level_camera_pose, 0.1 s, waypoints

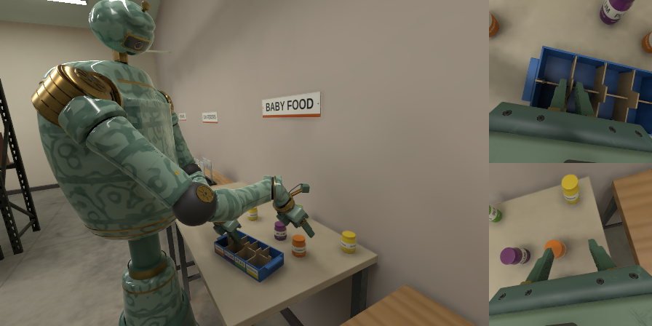R 181 401 726, 52 82 26, 44 1 -90, 64. L -60 478 815, 34 88 32, 68 1 -73, 16. Base. Camera 1388, -1 21 98, 100 5 0
R545600431552582526544501410064 L485620454534588532568501427016 B500500500

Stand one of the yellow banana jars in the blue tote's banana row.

L485619454534588532568501427016
